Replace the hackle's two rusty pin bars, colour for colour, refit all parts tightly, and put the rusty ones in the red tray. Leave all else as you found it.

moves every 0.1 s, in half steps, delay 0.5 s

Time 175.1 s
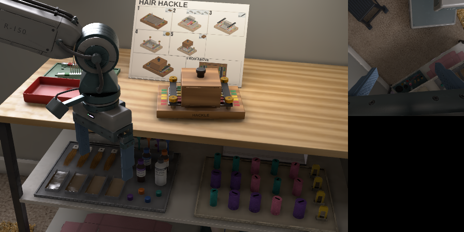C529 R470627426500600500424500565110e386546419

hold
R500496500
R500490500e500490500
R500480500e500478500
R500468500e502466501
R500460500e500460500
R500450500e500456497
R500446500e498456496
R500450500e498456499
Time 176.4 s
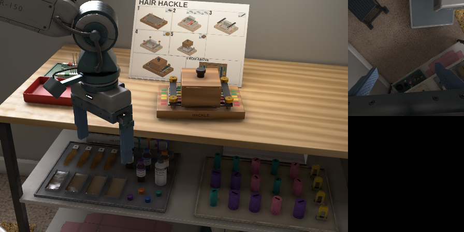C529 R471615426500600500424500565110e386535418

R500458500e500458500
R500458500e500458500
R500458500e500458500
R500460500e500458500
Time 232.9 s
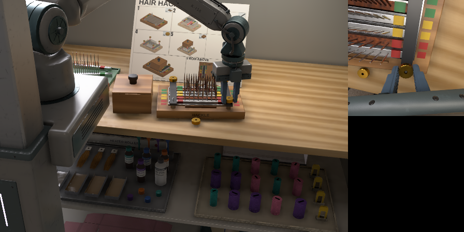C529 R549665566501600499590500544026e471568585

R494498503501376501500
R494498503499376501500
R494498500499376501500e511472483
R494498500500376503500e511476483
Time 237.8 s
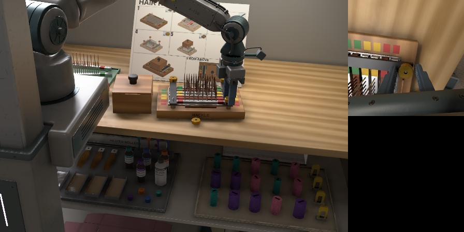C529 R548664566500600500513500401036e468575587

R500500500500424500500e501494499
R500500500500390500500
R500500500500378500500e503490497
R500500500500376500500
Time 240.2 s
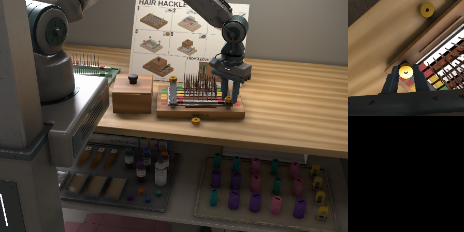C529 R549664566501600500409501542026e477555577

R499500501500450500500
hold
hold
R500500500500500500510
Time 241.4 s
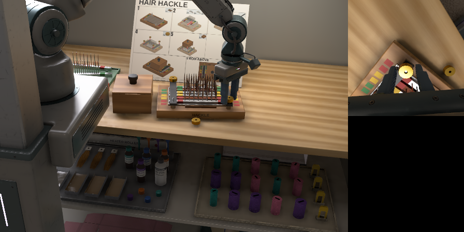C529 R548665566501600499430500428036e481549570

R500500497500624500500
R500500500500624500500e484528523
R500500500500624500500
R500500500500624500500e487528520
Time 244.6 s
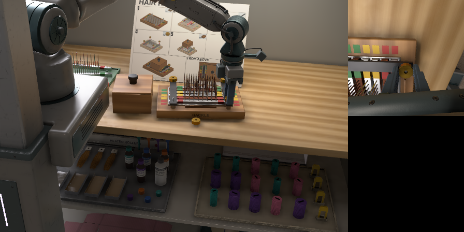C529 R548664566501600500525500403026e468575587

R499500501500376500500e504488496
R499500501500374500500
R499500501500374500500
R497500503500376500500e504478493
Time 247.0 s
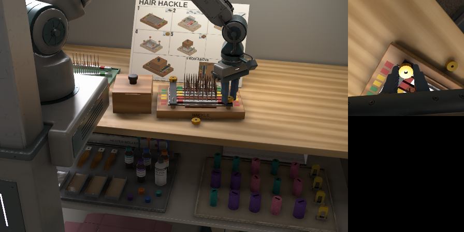C529 R548664566501600500429500430026e481549571

hold
hold
R500500500500528500500e492510512
R500500500500574500500
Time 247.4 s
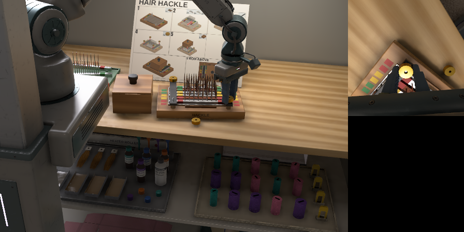C529 R548664566501600500430500428036e481548570

R500500500500610500500e481526529
R499500499500622500500
R499500499500624500500e483530527
R500500500499624501500
R500500500500624500500
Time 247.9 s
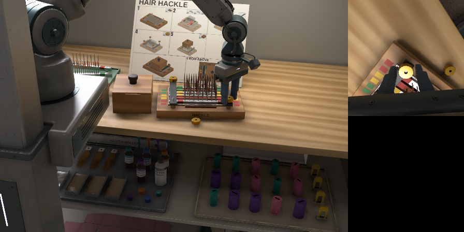C529 R549664566501600500421500439036e480550572

R500500500500626500500e485526519
R499500499500626500500
R500500500500624500500e486528517
R501500499500624500500
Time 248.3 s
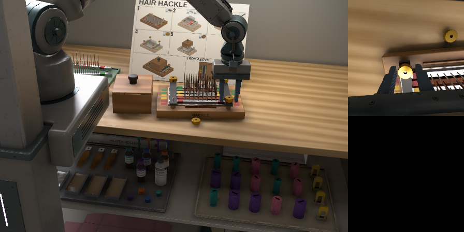C529 R548664566501600499402501521036e476556578

R500500500500624500500e491526513
R500500500500624500500
R500500500500624500500e492526512
R500500500500624500500
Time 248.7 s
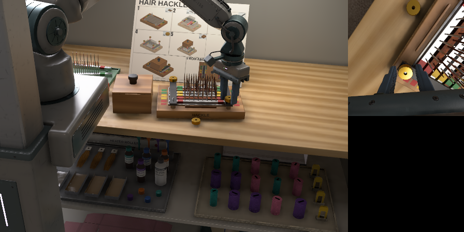C529 R548664566501600499447501585036e474560581

R500502500501624499500e492518509
R500500500501624499500
R499500499500624500500e492520509
R500498500500626500500
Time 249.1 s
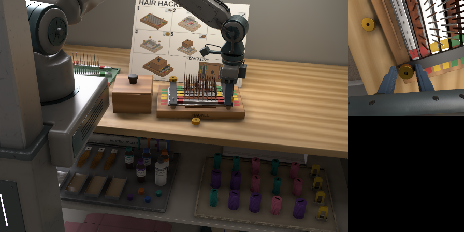C529 R548664566501600499543501590036e471566584

R500500500500626500500e493520507
R500500500500624500500
R500500500500624500500e495520506
R500500500500624500500
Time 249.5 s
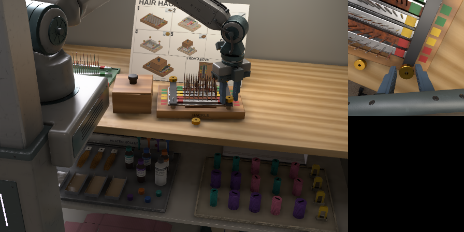C529 R548664566501600499594499533036e470569585

R500500500500624500500e496516504
R500500500500598500500
R499500499500550500500
R500500500500514500464
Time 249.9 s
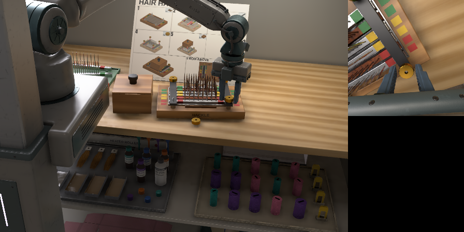C529 R548664567501600499578499438036e468574587

hold
hold
hold
R500500500500472500500
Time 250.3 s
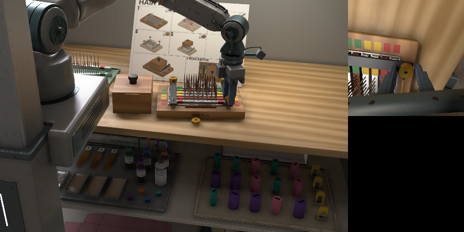C529 R548664567501600499513499401036e468576588

R500500500500426500500e501494499
R500500500500390500500
R500500500500376500500e504486496
R500500500500376500500e504486496
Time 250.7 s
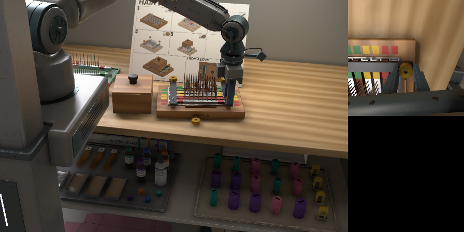C529 R548664567501600500511500401026e468576588

R499500501500376500500e503490497
R499500501500376500500
R499500501500374500500e505484494
R499500501500374500500
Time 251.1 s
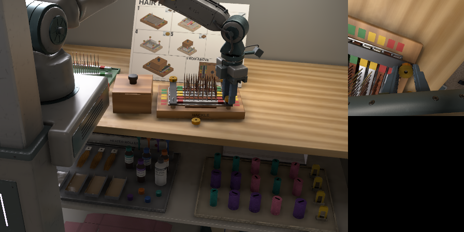C529 R548664566500600499554499416026e468574587

R497500503500376500500e505484494
R496500504501376501500
R494500503501374501500e507482493
R494500503501374501500
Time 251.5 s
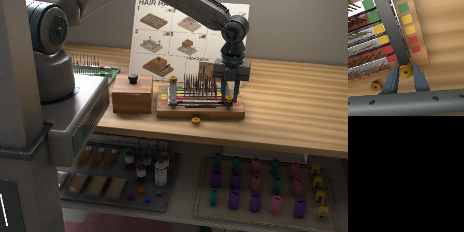C529 R549664566501600499599499489026e469571586

R494500503501376501500e507478490
R493500502501376501500
R494500500500374500500e508478488
R496500499500376500500
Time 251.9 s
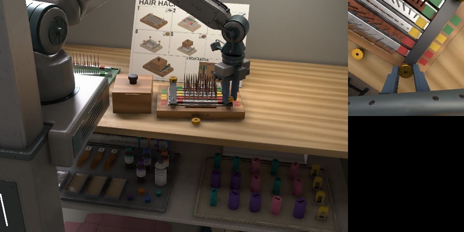C529 R549664566501600499562500579026e471566584

R497500500499376501500
R497500500499376501500e514476483
R497500500499374501500
R497500500500374500500e514474480
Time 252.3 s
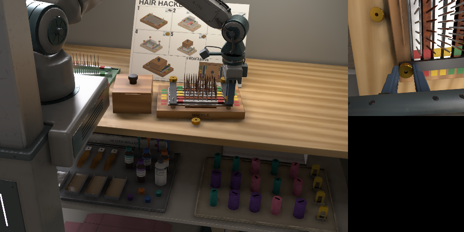C529 R549664566501600500477501597026e473562582

R497500500500376500500
R497500500500376500500
R497500500500376500500e518474475
R499500501500402500500
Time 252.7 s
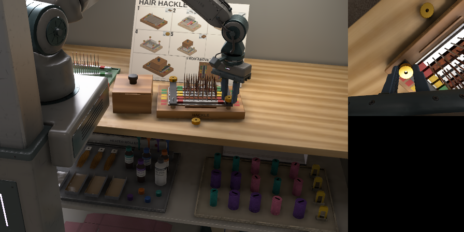C529 R549664566501600499409501542026e476556578

R499500501500450500500
hold
hold
R499500501500500500510
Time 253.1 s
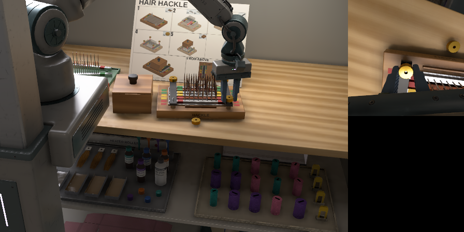C529 R549664566501600499406501465026e479552574

hold
hold
hold
R501500499500508500500
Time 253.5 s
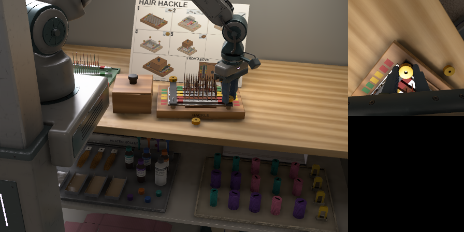C529 R549664566501600499430500428026e480549572

R501500499500550500500
R499500499500596500500e485522522
R499500499500620500500
R500500500500624500500e482530527
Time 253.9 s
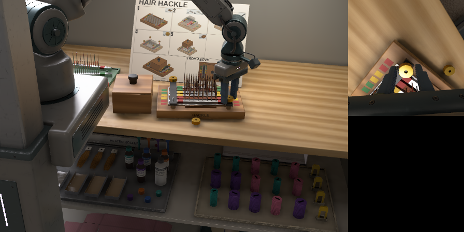C529 R548664567501600499430500428036e480549572

R501500499500624500500
R500500500500624500500e485528522
R500500500500624500500
R500500500500624500500e485528519
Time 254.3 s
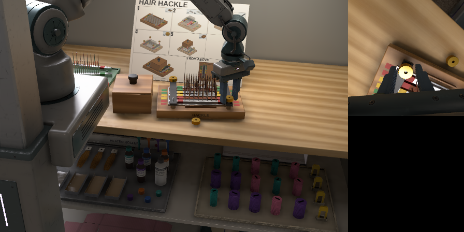C529 R548664566501600499406501466036e478553575

R500500500500624500500
R499500499500624500500e488526516
R500500500500624500500
R500500500500626500500e491526513
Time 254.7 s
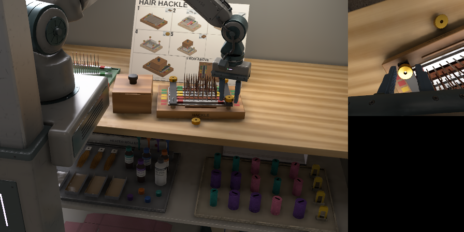C529 R548664566501600499410501543036e475557579

R500500500500626500500
R500500500500624500500e490520510
R500500500501624499500
R501500499500624500500e492520509
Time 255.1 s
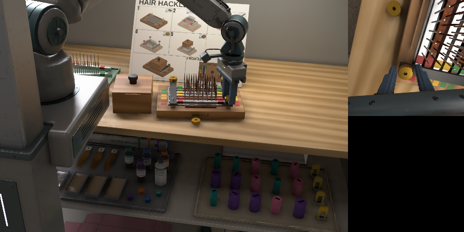C529 R548664566501600499477501597036e473562582

R499500499500624500500
R500500500500624500500e493520507
R500500500500624500500
R500500500500624500500e495518506
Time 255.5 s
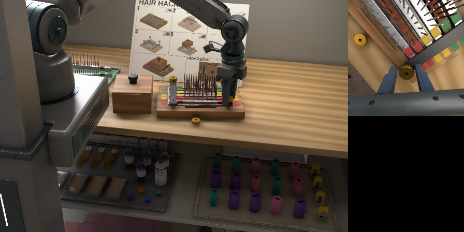C529 R548664566501600499571500571036e470568585

R500500500500626500500
R499500499500626500500e496514504
R500500500500624500500
R500500500500616500500e496516504
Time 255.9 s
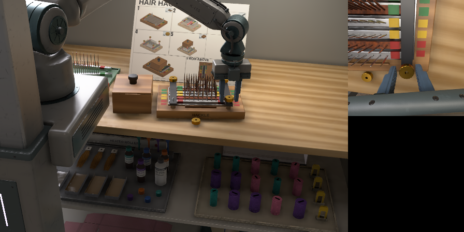C529 R548664566500600499599499489036e469572586

R500500500500574500500
R500500500499528499464
hold
R500500500500500500500
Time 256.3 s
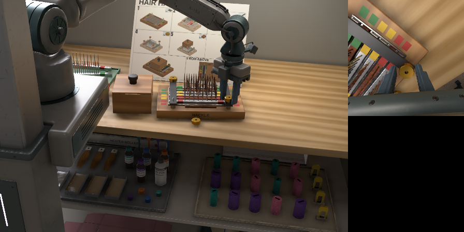C529 R548664566500600499562499421036e468574587

hold
R500500500500492500500
R500500500500450500500
R500498500500406500500e503490497
